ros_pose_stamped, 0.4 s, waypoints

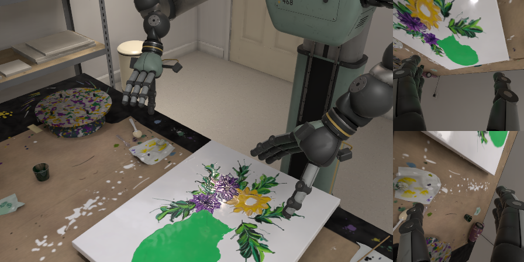R 566 -221 917, 55 30 -78, 68 37 63, 126, tips 0 -75 145, 23 74 147, 0 74 147, -23 74 147. L 624 255 961, 44 -43 -79, 59 80 -10, 126, tips 0 76 145, 23 -74 147, 0 -74 147, -23 -74 147. Camera 1154 538 1464, -61 -57 -56, -69 73 0
right_pose: {position: {x: 0.5662, y: -0.2215, z: 0.9169}, orientation: {x: 0.483, y: 0.810, z: 0.288, w: 0.169}}
right_gripper: {position: 0.1261}
right_thumb: {thumb_x: 0.0000, thumb_y: -0.0754, thumb_z: 0.1451}
right_index: {index_x: 0.0230, index_y: 0.0737, index_z: 0.1467}
right_middle: {middle_x: 0.0000, middle_y: 0.0737, middle_z: 0.1467}
right_ring: {ring_x: -0.0230, ring_y: 0.0737, ring_z: 0.1467}
left_pose: {position: {x: 0.6244, y: 0.2548, z: 0.9608}, orientation: {x: 0.281, y: 0.904, z: -0.146, w: 0.288}}
left_gripper: {position: 0.1261}
left_thumb: {thumb_x: 0.0000, thumb_y: 0.0757, thumb_z: 0.1449}
left_index: {index_x: 0.0230, index_y: -0.0741, index_z: 0.1465}
left_middle: {middle_x: 0.0000, middle_y: -0.0741, middle_z: 0.1465}
left_ring: {ring_x: -0.0230, ring_y: -0.0741, ring_z: 0.1465}

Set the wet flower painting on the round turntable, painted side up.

right_pose: {position: {x: 0.5851, y: -0.1824, z: 0.8885}, orientation: {x: 0.580, y: 0.778, z: 0.223, w: 0.089}}
right_thumb: {thumb_x: 0.0000, thumb_y: -0.0753, thumb_z: 0.1451}
right_index: {index_x: 0.0230, index_y: 0.0736, index_z: 0.1468}
right_middle: {middle_x: 0.0000, middle_y: 0.0736, middle_z: 0.1468}
right_ring: {ring_x: -0.0230, ring_y: 0.0736, ring_z: 0.1468}
left_pose: {position: {x: 0.6369, y: 0.2868, z: 0.9414}, orientation: {x: 0.066, y: 0.922, z: -0.246, w: 0.290}}
